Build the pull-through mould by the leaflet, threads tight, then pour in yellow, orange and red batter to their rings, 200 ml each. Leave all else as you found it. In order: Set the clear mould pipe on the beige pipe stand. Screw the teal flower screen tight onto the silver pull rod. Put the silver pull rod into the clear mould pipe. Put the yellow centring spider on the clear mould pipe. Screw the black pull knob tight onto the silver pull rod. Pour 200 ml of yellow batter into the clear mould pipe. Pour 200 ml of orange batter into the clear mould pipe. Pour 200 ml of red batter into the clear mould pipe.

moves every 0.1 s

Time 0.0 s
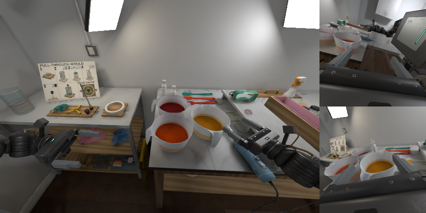C537 R584589338456507590590499544110e653594227 L444588308600507495496493400110e360603250 E494538

hold
R500498500 L500498500
R500494500e500494500 L500494500e500494500
R500488500e500488500 L500488500e500488500
R500482500e500483500 L500483500e500482500
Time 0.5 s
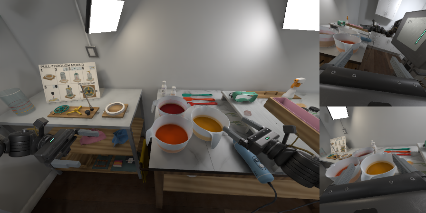C537 R584589338456507590590499544110e653594227 L444587308600507495496493400110e360603250 E494538

R500478500e501478501 L500478499e500480500
R500473500e502474502 L500473500e500477501
R500474499e502474501 L500474500e500477501
R500479499e500479500 L500478500e500479500
R500480500e500481500 L500480500e500480500
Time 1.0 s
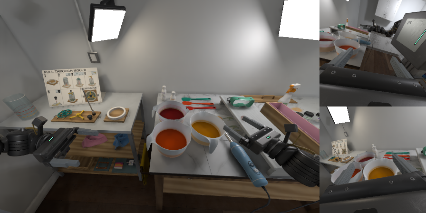C537 R584587338456507590590499544110e654593227 L444586308600507495496493400110e360603251 E494538

R500481500e499481500 L500481500e500480500
R500479500e500480500 L500480500e500479500
R500480500e499481500 L500481500e500480499
R500479500e500480500 L500479500e500480500
R500481500e500480500 L500481500e500480500
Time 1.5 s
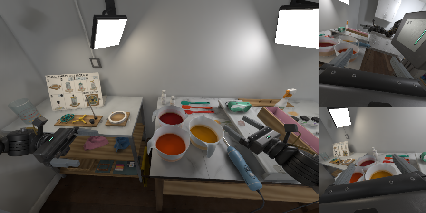C537 R584587338456507590590499544110e654594227 L444586308600507496496493400110e360603251 E494538

R500480500e500480500 L500480500e500480500
R500480500e500480500 L500480500e500480500
R500480500e500480500 L500480500e500480500
R500479500e500479500 L500479500e500480500
R500480500e500480500 L500479500e500480500
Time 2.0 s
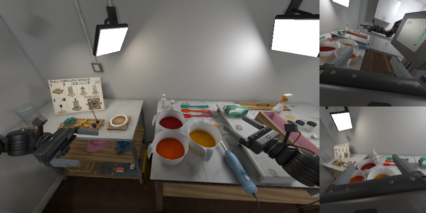C537 R584587339456507590590499544110e654593227 L444586308600507496496493400110e360603251 E494538

R500480500e500481500 L500480500e500480500
R500481500e499481499 L500482500e500481499
R500483500e498483498 L500483500e501480499
R500488499e497487497 L500488499e501483498
R500493499e498493498 L500494499e500490499
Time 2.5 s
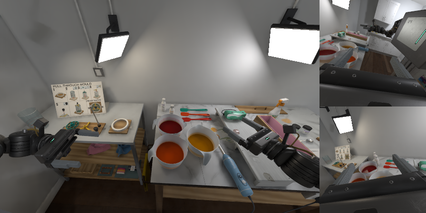C537 R584589338456507590590499544110e653594227 L444588308600507495496493400110e360603251 E494538

R500498500e500497500 L500498500
Re501499501
hold
hold
hold
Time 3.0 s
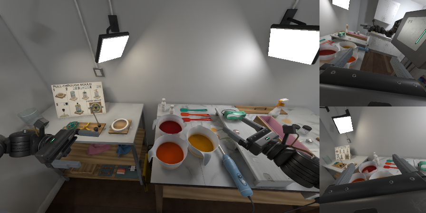C537 R584589338456507590590499544110e653594226 L444588308600507496496493400110e360603250 E494538

E510498
E534492
E567484
E599476
E621471
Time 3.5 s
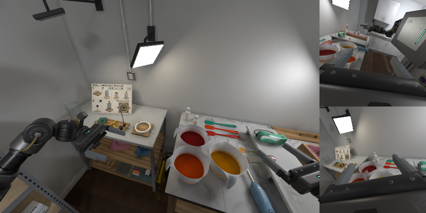C533 R612591309485507599599499515110e646595182 L470589321594507466467493406110e373604291 E511533

E629469
E620471
E595477
E559486
hold
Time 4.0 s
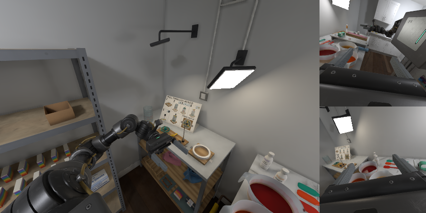C526 R639594241537507592593499463110e602598115 L523592324563507423423493436110e423607348 E542526

hold
hold
hold
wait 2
R508506506498502502500 L510499494501498502500
R517513513495504504500 L521498488503497505500
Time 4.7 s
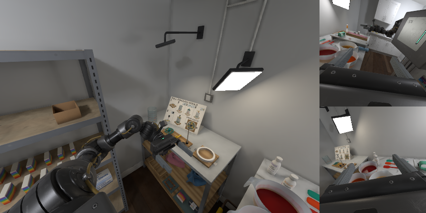C526 R640595239540508591591499460110e602598114 L526592323562508422423493437110e427608350 E543526

R528522521493505507500 L535497482505495508500
R536529526491506509500 L544497477506494509500
R538530526490508509500 L547497475506493510500
R536528524489508509500e533504538 L545496475507493510500
R529524517489508510500 L545495474507492510500
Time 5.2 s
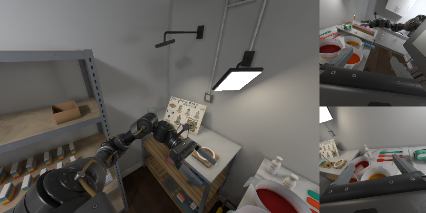C526 R657608251548528583586505449110e620596129 L547591311567527431431488428110e449608356 E543526

R523519507488509511500 L546496473507492511500e563478514
R513511492487509512500 L547497472508492511500e564467514
R505503478487509512500 L547499470508492511500e566459510
R496497466487509512500 L545503467508491512500e566453505
R490493460487509512500 L541507466509491513500e565445500
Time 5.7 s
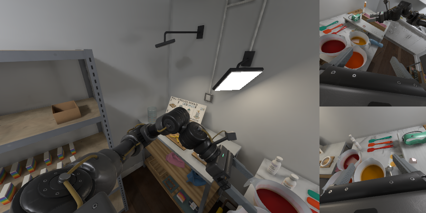C526 R663613246552555566575509434110e632583137 L572590296568549446445486418110e484591361 E543526

R488494465488509511500 L534510468509491512500e561449493
R491499477489508509500e514488521 L527512471508492511500e554455488
R493503488490507509500e515485524 L523514474506493510500e547457485
R495504496492505508500e514476522 L518513478506494508500e537461483
R495506501493504506500e513473520 L513513481505495507500e532472482
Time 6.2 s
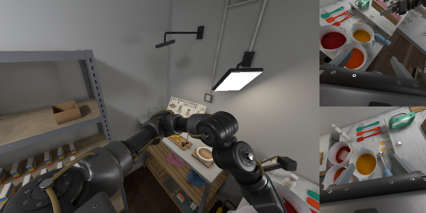C526 R659613235549573547563508423110e639572145 L586597281563568462459488410110e510568355 E543526

R496507503494504505500e511473521 L510512482504495507500e529477480
R496506504494504506500e510473521 L509512481504495506500e528476479
R496510507493505507500e511471527 L511515477505495508500e532467472
R497514511490507509500e513470539 L514522470507493510500e541463459
R497516513489508509500e512472546 L516526464508492512500e547460444
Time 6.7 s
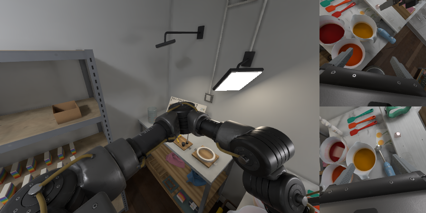C526 R657618238543584533555504417110e645557159 L593605269556579475470492405110e529553340 E543526

R497515512490507509500e509479542 L516529462509491513500e546469435
R498511508493505506500e505487530 L514526465508492512500e538476435
R498505504496503503500 L510520471507493509500e527482445
L506512481505495506500
L502505491502498503500
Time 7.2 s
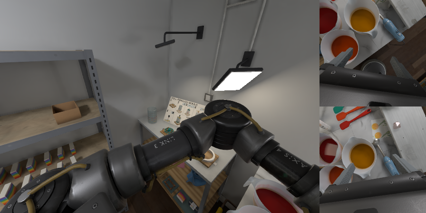C525 R656622242537591520548500412110e647551173 L599617253542590493484500401110e545541312 E543526

hold
hold
hold
hold
hold
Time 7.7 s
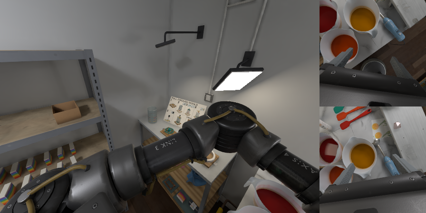C526 R656622242537591520548500412110e648551172 L599617252542591493484500401110e546541310 E543526

R500499498
L500500499
hold
hold
hold
B500500501
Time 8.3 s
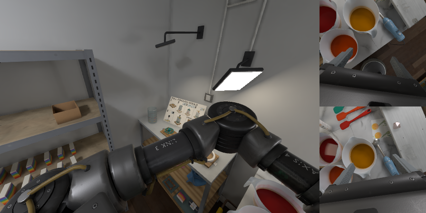C526 R656622242537591520548500412110e648551172 L600617252542591493484500401110e546541310 E543526

L499499500 B501500505
B502500511
B503500519
B504500526
R499500502 L500500503 B505500532
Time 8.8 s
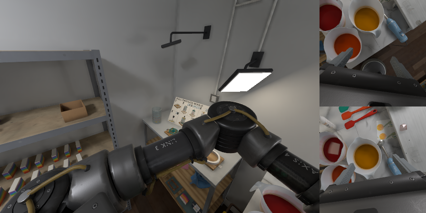C525 R656622242537591520548500412110e647551172 L599617252542591493484500401110e546541310 E543526

R499500502 B506500537
B507500543
L499500500 B508500549
B509500555
R499500502 B510501560
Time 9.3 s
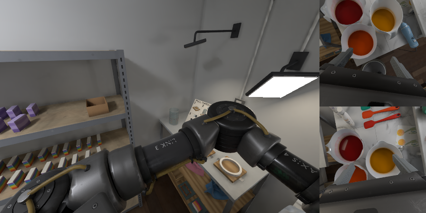C525 R656622242537591520548500412110e648551173 L599617252542591493484500401110e546541311 E543526

B511501565
R499499502500499500500 B511501569
B512501571
B513501574
B513501578
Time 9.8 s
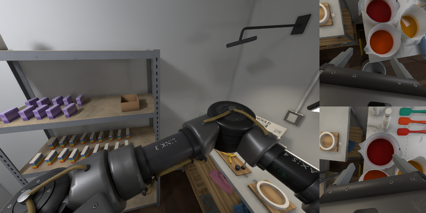C525 R656622242537591521549500413110e648551172 L599617252542591493484500401110e546541310 E543526

L499500501 B513501581
R499500501 B513501582
B514501582
L499499500 B514501584
B514501584
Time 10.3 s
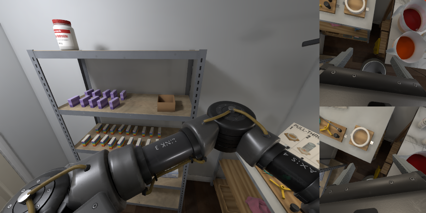C526 R656622242537591521549500413110e647551172 L599617252542591493484500401110e546541310 E543526

B513501583
B513501582
R499499500 B513501580
B513501579
B513501576
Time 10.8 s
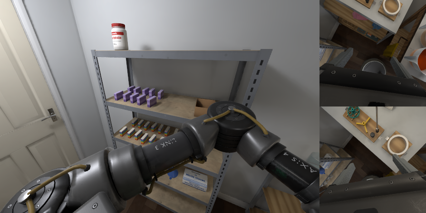C526 R656622242537591520549500413110e647551172 L599617252542591493484500401110e546541310 E543526

B513501574
B512501570
B511501566
R499499499 B510501561
B509501556
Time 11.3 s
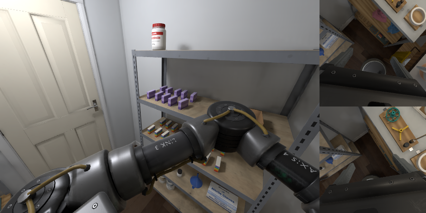C526 R656622242537591520549500413110e647551172 L599617252542591493484500401110e546541310 E543526

B508501551
B507501546
R500500499 B507501540
B506501534
L500500499 B504501527
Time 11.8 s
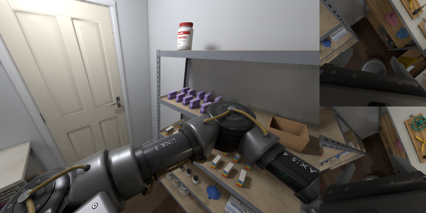C526 R656622242537591520549500413110e648551172 L599617252542591493484500401110e546541310 E543526

R499499498 B503501521
R499499497 B502501514
R500499498500501500500 L500499498 B501501508
R500500499 B501501501
L500500499 B503501495
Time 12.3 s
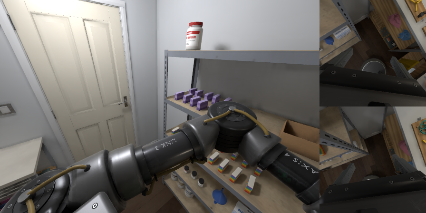C526 R656622242537591520548500412110e648551172 L600617252542591493484500401110e546541310 E543526

B506501487
B510500479
R501500500 B513500471
R501501499 B515500465
L501500499 B518500460
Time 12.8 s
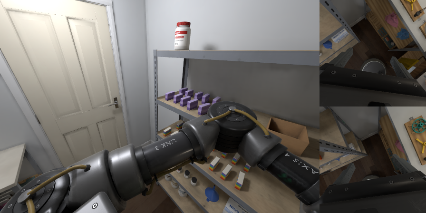C526 R656622241537591520548500412110e648551171 L600617252542591493484500401110e546541310 E543526

B522500453
B525499446
R501500500 B527499439
B529498435
B531498430
